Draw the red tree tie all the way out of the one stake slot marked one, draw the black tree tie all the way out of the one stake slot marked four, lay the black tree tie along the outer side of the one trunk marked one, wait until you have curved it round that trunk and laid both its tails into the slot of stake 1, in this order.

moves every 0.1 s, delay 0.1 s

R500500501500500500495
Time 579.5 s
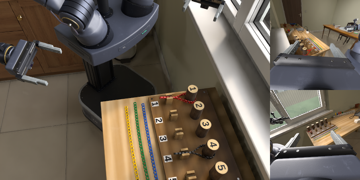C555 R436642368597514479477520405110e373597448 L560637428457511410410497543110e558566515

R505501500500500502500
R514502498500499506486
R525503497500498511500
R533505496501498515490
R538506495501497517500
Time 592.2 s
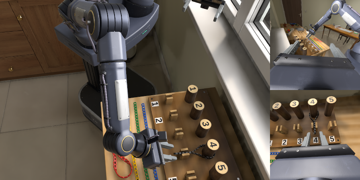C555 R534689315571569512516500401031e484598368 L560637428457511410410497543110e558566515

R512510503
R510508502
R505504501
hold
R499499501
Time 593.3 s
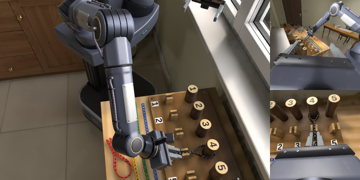C555 R539694316571569512516500401005e486602367 L560637428457511410410497543110e558566515

hold
hold
R500489501500500499507
R500477501
R502466501
R504461501
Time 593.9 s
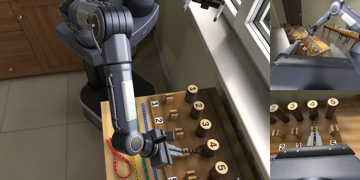C555 R539690316572569512516500401006e486599369 L560637428457511410410497543110e558566515

R504454501e499478514
R502450504e498475517
R499461520
R496476538
R495489549
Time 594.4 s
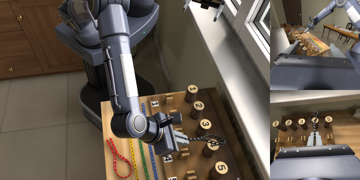C555 R540667319572569511516499401006e483585377 L560637428457511410410497543110e558566515

R493496554
R493500555
R493500554e488477525
R493500555e486479525
R492500554
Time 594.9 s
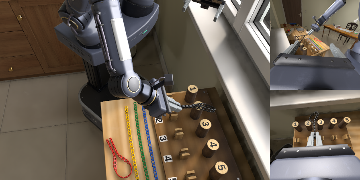C555 R537665347572568511516499401006e476568392 L560637428457511410410497543110e558566515

R492500554
R493500551
R495503536
R496506520
R498505508
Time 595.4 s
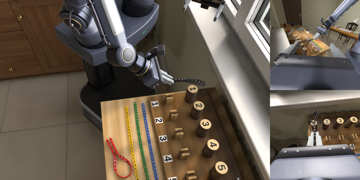C555 R533666373572569511516499401006e465560402 L560637428457511410410497543110e558566515

R499502503
R499500502
hold
hold
hold
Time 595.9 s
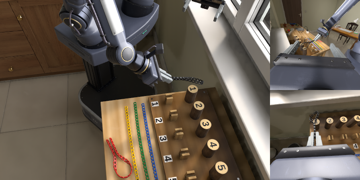C555 R532667375572569512516500401006e466560402 L560637428457511410410497543110e558566515

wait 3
R498507499500500501500
R497515497
R497517496
R497515495
R496514494
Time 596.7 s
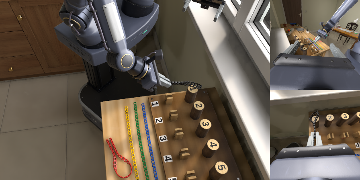C555 R532673374571569512516500401006e470563399 L560637428457511410410497543110e558566515

R496515494
R497515495e514511490
R497514497e514511491
R496514500e511510491
R496515502e510510491
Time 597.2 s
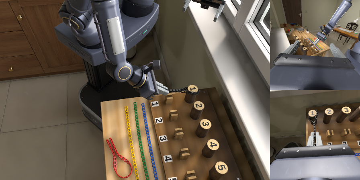C555 R530681371571569512516500401006e476568393 L560637428457511410410497543110e558566515

R496514503
R497511503
R498507503
hold
R499500501
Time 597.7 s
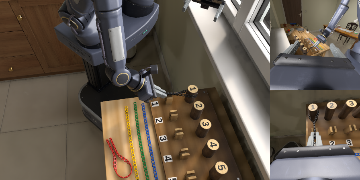C555 R529687372571569512516500401006e480572389 L560637428457511410410497543110e558566515

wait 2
R499503501
R498508501501500499500
R499510501
R499510500
R499510501
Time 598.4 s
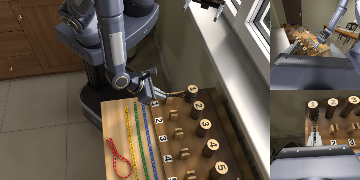C555 R529691372572569512516501401006e482575387 L560637428457511410410497543110e558566515

R499509501
R499506501
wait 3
R499499500500500500520
hold
hold
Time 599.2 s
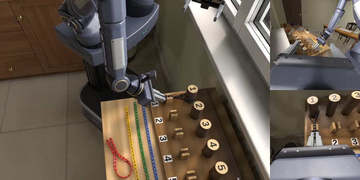C555 R529694373572568512516501401006e484578385 L560637428457511410410497543110e558566515

hold
hold
hold
R495495500500500500506
R488487499
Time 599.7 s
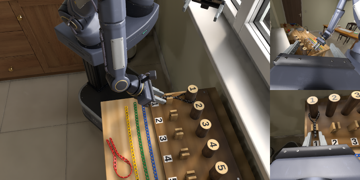C555 R529694372572568512516501401031e484578385 L560637428457511410410497543110e558566515

R479477498500500500512
R471467496
R465461495500500500511e461470521
R465461496
R470466497500500500505
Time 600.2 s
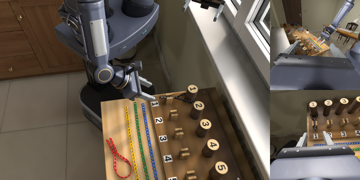C555 R515679370572569512516500401055e470567391 L560637428457511410410497543110e558566515

R476473497
R486484498
R494493499
hold
hold
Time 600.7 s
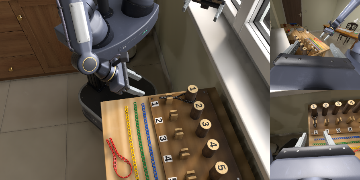C555 R506669369572569512516500401060e455560398 L560637428457511410410497543110e558566515

hold
hold
hold
hold
hold
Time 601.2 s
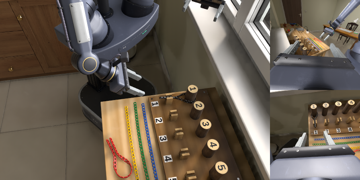C555 R506669369572569512516500401060e455560398 L560637428457511410410497543110e558566515

hold
hold
hold
hold
hold
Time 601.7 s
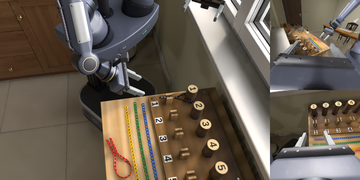C555 R506669369572569512516500401060e455560398 L560637428457511410410497543110e558566515

hold
hold
hold
hold
hold
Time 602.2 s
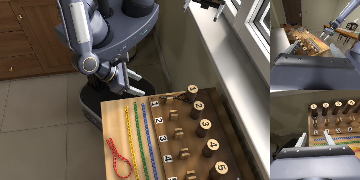C555 R506669369572569512516500401060e455560398 L560637428457511410410497543110e558566515

done
